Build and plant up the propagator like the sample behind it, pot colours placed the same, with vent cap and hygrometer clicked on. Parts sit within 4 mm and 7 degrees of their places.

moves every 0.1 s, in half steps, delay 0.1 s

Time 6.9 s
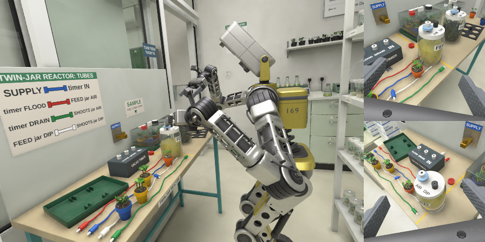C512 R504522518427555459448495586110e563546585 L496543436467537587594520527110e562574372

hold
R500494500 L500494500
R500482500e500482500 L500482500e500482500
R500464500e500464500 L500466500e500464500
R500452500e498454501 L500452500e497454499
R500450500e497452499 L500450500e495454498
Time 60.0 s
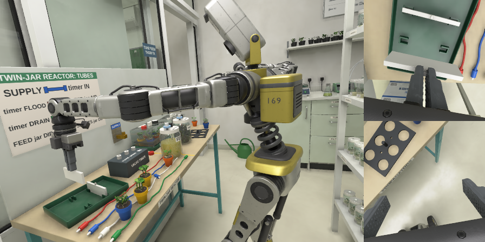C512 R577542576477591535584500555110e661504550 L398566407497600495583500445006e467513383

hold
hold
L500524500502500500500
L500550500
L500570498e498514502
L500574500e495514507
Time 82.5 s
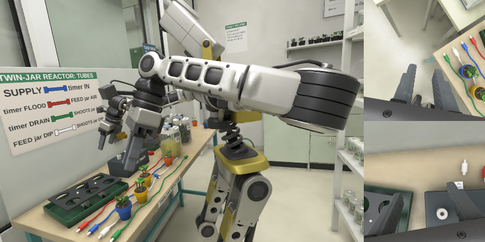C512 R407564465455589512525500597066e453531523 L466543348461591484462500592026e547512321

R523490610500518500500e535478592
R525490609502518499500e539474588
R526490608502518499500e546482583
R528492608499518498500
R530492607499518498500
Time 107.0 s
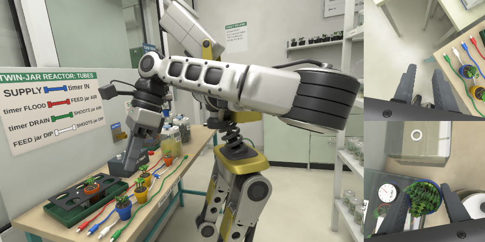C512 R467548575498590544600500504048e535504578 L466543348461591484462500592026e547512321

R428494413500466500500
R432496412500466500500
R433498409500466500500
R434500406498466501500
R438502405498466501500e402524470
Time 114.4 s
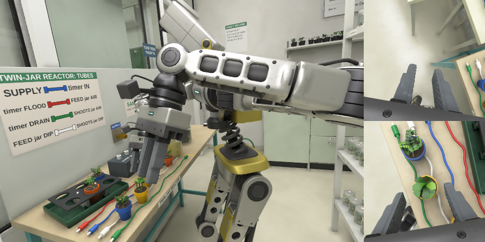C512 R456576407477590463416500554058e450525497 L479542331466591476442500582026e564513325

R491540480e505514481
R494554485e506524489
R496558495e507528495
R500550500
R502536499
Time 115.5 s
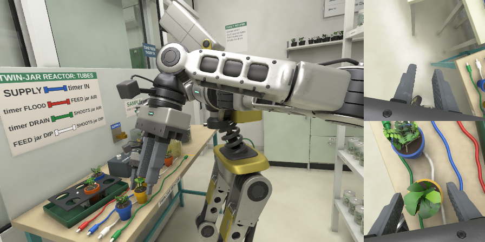C512 R454592404476590463416500554065e452532494 L479542331466591476442500582026e564513325

R500500500500500500497
hold
R500500500500500500497
hold
R500500500500500500497
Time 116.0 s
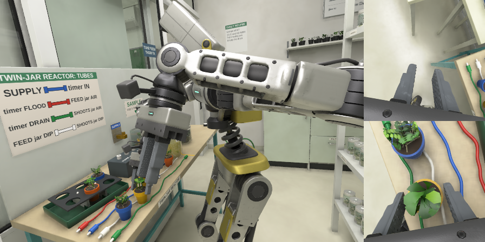C512 R454592404477590463416500554056e452532494 L479542331466591476442500582026e564513325

hold
R500500500500500500497
hold
R500500500500500500497
hold
R500496500
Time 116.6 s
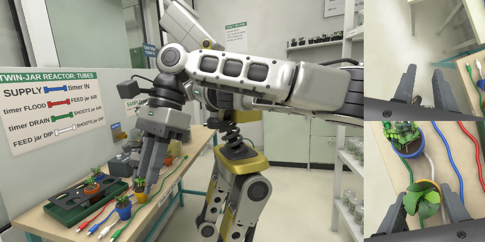C512 R454592404477590463416500554049e452532494 L479542331466591476442500582026e564513325

R496480502
R492460506
R476450515500504500500
R458448524500506500500
R440452532500508500500
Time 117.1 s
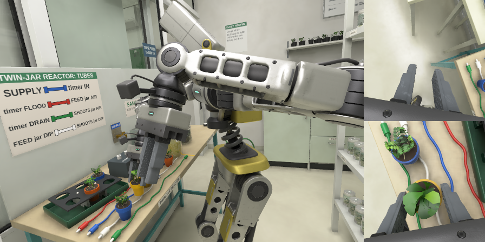C512 R451583406476590464417500555049e451529496 L479542331466591476442500582026e564513325

R428460539500510500500
R421468544500512500500
R419472545501512502500
R421476544501512502500
R426478540500512500500
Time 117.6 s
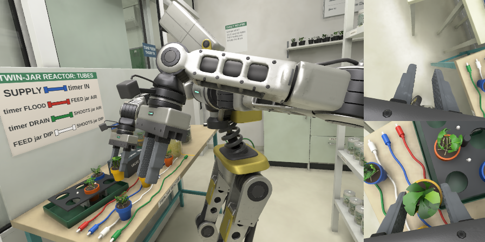C512 R429573418472590467423500564049e450522509 L479542331466591476442500582026e564513325

R440482532500508500500
R459486522500506500500
R479494513
hold
hold
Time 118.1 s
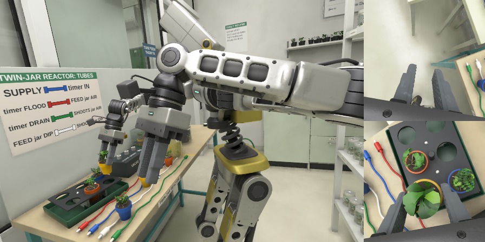C512 R419570424471590468426500568049e450520512 L479542331466591476442500582026e564513325

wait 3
R502500499
hold
R502500499
hold
hold
R497526499
R497552499e502518499
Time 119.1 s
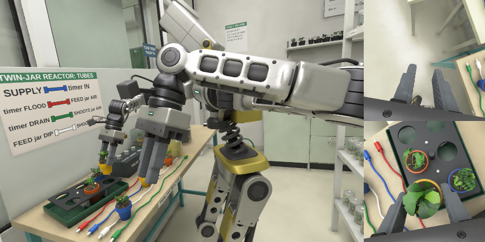C512 R419570424471590468426500568049e450520512 L479542331466591476442500582026e564513325

R497566499
R498562501501500502500
R500552500
R500536500
R500518500
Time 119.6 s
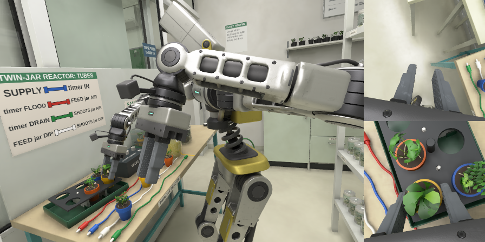C512 R419586423470590468426499567049e451528511 L479542331466591476442500582026e564513325

hold
hold
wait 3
R498498501
hold
hold
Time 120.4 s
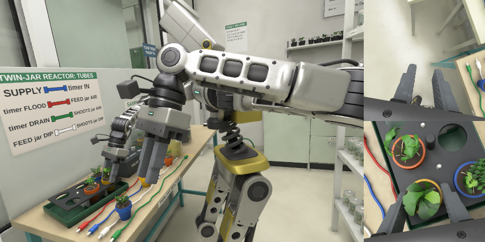C512 R419587424470590468426499567049e451528511 L479542331466591476442500582026e564513325

hold
R500500500500500500510 L500500500500500500540
hold
hold
hold
R500486500 L485504506500502500500
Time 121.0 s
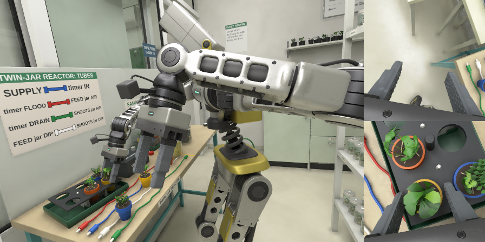C512 R419587424470590468426499567059e451528511 L479542331466591476442500582066e564513325

R500460500 L463510520500506500500
R498440510500502500500 L437518535500512500500
R498432527500506500500 L419522550500518500500
R498434551500512500500 L411526562500522500500
R495440576499518498500 L412528570500522500500
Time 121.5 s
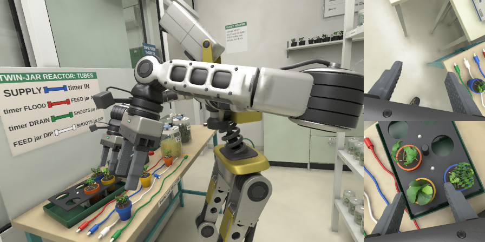C512 R419574427469590469428499570059e450523514 L464546340464591479451500587066e551512321

R496448593499522498500 L418530574500522500500
R499456600500524500500 L425532580500524500500e403502502
R504462602502526499500e517484545 L434532585500526500500e409500510
R508466605502526499500e534478581 L443534591500528500500
R511472608499526498500 L454534596501528502500
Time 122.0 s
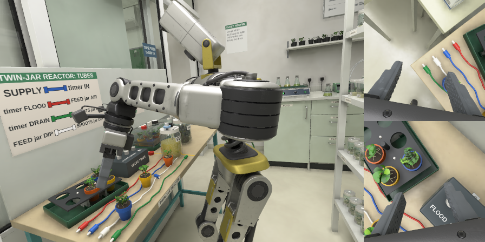C512 R419561453464590477445499584059e455516534 L444555362461591488472501596066e523513321

R512472610499526498500 L468534603501528502500
R517474608500526500500 L482536606500528500500
R520474604500526500500 L493536607500528500500
R523478605501528497500 L507534608500526500500
R527478606501528497500 L519534607502526499500
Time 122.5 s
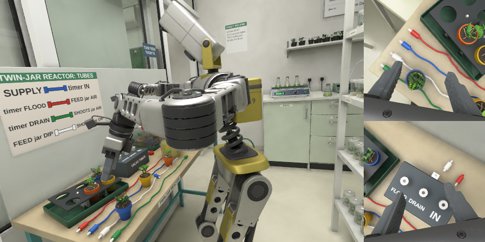C512 R423554483459590486468500595059e469512556 L438565390459591499498501600066e502517329

R531478604500526500500 L529532605502524499500
R535476603500526500500 L537530604500524500500
R539476603501528497500 L545528600500522500500e444518552
R541478602501528497500 L550528596500520500500e445516556
R544478599500526500500 L546522583500518500500
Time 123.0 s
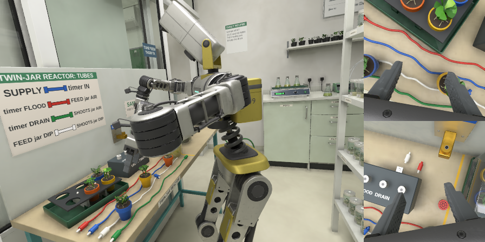C512 R434547514458591498496500600059e496511574 L449574421460591508522501598066e482523345

R547478595500526500500 L540516563502514499500
R544480583502522499500 L527510538502508499500
R534486564502516499500 L511504515500504500500
R521492539499510498500
R509496516
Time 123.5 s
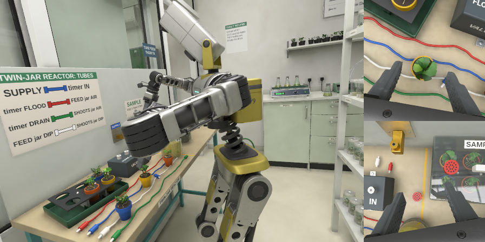C512 R444543533458591505513501599059e517512579 L455576430461591511529500596066e477526352

R502498504502502499500 L500500500
hold
R499502498500500500500
hold
hold
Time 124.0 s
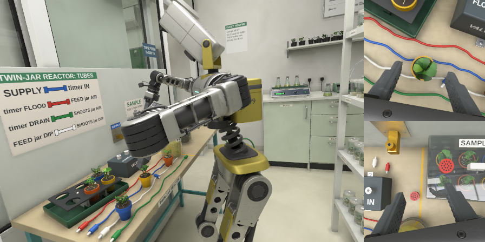C512 R444542534458591505514500599059e517512579 L455576430461591512529500596066e477526352

L493522505
L488544507
L492556506
L496556502
L500548500
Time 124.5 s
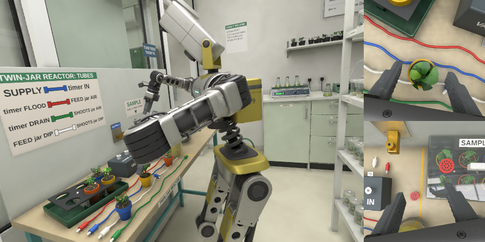C512 R444542534458591506514500599059e517512579 L453586431461591512529500596066e478531353

L500534500
L500516500
L500504500
L500500500
hold
L500500500500500500497
hold
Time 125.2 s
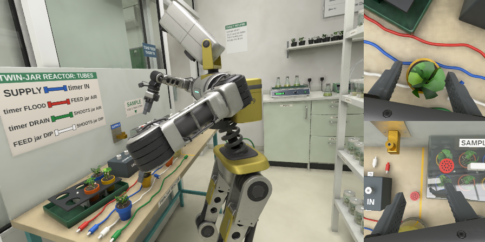C512 R444542534458591505514500599059e517512579 L453592431461591512529500596066e479535353

L500500500500500500497
hold
L500500500500500500497
hold
L500500500500500500497
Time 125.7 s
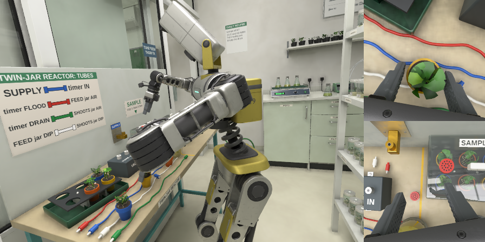C512 R444542534458591505514500599059e517512579 L453592431461591512529500596057e479535353

hold
L500500500500500500497
hold
L500500500500500500497
hold
L500496500
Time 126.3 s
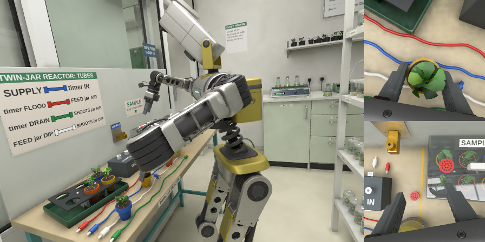C512 R444542534458591505514500599059e517512579 L453592431461591512529500596050e479535353

L497476499
L490450496e493466494
L471432488500502500500e495450487
R500500500 L453424481500504500500
L438426476500504500500
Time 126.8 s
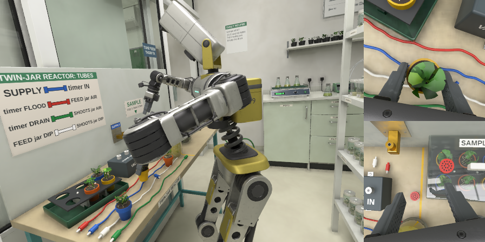C512 R444542534458591505514500599059e517512579 L450582430461591512529500596049e478529352

L428432474500506500500
L422442470500506500500
L417452468500506500500
L412464466500506500500
L409474465500506500500
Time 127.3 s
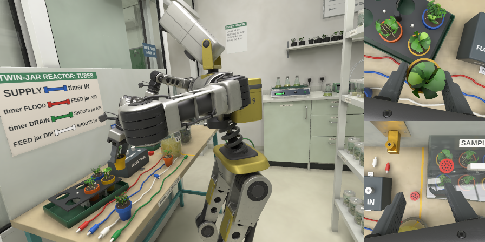C512 R444542534458591506514500599059e517512579 L431565423462591514534500594049e479519348

L408486463500508500500
L406496464501508502500
L406508464499506503500
L406518464498506501500
L411528464500508500500
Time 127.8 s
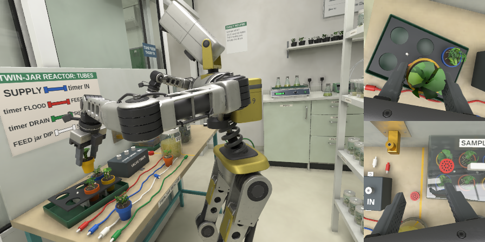C512 R444542534458591506514500599059e517512579 L403563412463591516541500591049e475518354

L417534468501506502500
L435532475499504503500
L456524484498504501500
L479514492
hold
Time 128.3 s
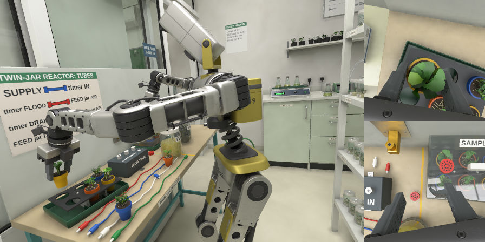C512 R444542534458591506514500599059e517512579 L386570405464592518545500589049e470521363

hold
L500500500
L498504501
L497526503
L499550507501502502500
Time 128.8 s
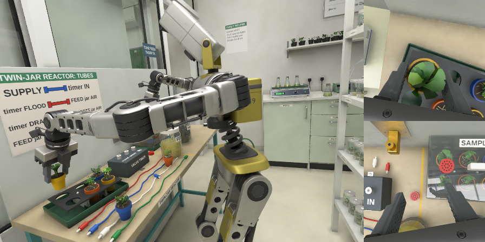C512 R444542534458591505514500599059e517512579 L385572405464591518545500589049e470522364

L498562505
L499562503
L500552500
L500536500
L500518500
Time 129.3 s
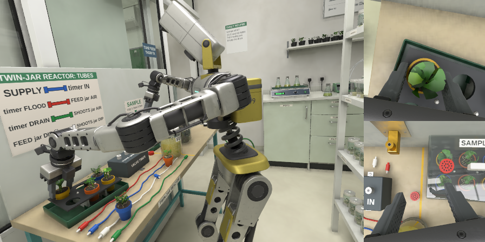C512 R444542534458591506514500599059e517512579 L385587406463591519546500589049e470529366

hold
hold
hold
L500500500500500500510
hold
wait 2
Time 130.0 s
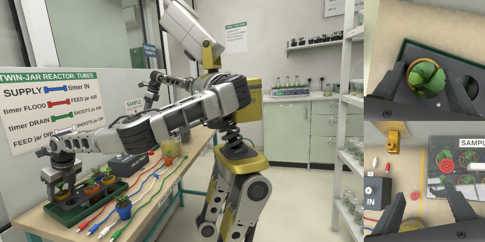C512 R444542534458591505514500599059e517512579 L384588406463591519546500589059e470529366

L500486500
L500460500
L506440504
L516434513500504500500
L532440525500508500500
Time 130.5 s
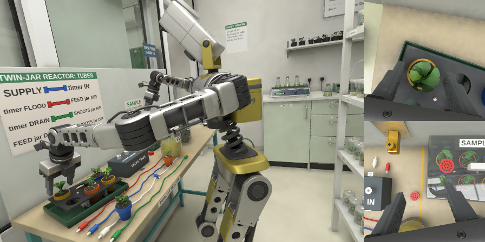C512 R444542534458591505514500599059e517512579 L385580406463591519546500589059e470526364

L554450540500512500500
L570464553500516500500e515478468
L580478561499518498500
L584490564499518498500
L586498565500518500500
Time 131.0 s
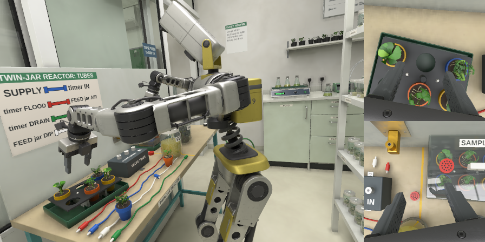C512 R444542534458591506514500599059e517512579 L403568419466591523558501582059e473520356

L588502565502520499500
L587506567501520497500
L585510566499520498500
L586512565500520500500
L586512565502520499500
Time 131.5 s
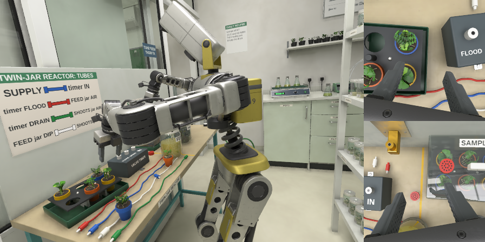C512 R444542534458591505514500599059e516512579 L426569437471591529572501570059e473522357

L586512565502518499500
L586512565500518500500
L586514565500520500500
L586514564499520498500
L586512564499518498500e480508550
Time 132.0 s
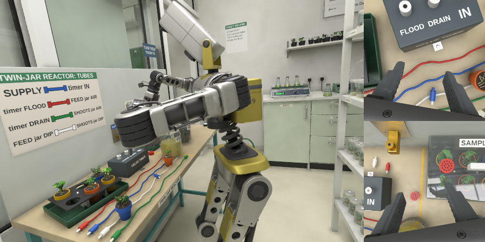C512 R444542534458591506514500599059e516512579 L450572455476591534583500556059e469525366

L586512564502518499500e481506558
L586512564502520499500
L575512555500518500500
L557508543500512500500
L535504526500508500500
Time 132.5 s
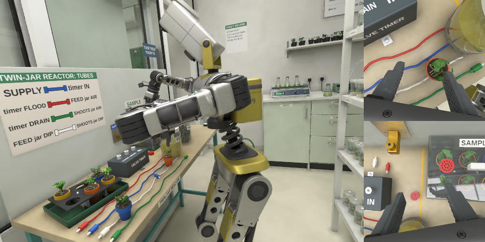C512 R444542534458591506514500599059e516512579 L470575470482591538591500542059e465527379

hold
hold
hold
L500500500
L499504503502500499507
